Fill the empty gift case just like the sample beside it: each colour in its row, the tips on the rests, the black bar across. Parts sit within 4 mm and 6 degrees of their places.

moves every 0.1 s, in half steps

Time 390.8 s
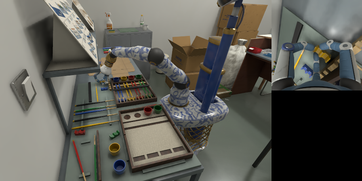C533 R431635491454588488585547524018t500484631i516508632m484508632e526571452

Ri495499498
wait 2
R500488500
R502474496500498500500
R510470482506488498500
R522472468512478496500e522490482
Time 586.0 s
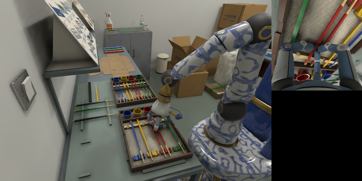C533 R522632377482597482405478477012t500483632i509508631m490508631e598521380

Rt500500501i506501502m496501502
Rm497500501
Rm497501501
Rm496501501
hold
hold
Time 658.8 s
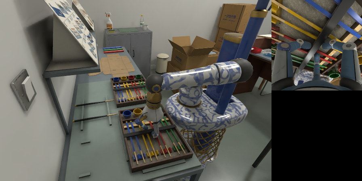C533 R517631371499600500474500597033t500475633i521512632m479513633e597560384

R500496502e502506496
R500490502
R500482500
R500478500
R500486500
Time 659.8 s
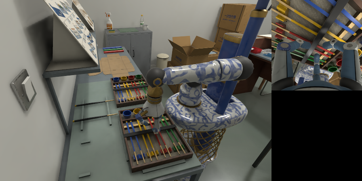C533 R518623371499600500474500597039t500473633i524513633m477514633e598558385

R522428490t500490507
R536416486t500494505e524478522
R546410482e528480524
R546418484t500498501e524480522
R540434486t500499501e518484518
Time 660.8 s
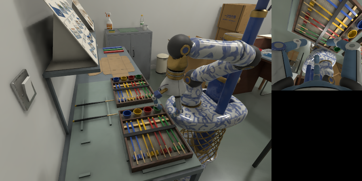C533 R534594365499600500474500597059t500463639i532519639m468519640e608550394

hold
hold
hold
hold
hold
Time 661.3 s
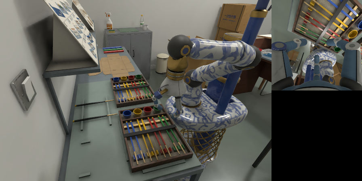C533 R534594365499600500474500597059t500462640i532519639m468519640e608550394

hold
hold
hold
hold
hold
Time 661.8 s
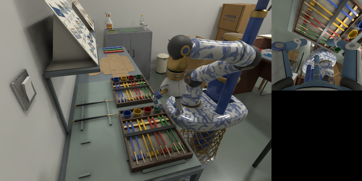C533 R534594365499600500474500597059t500462640i532519639m468519640e608550394

done
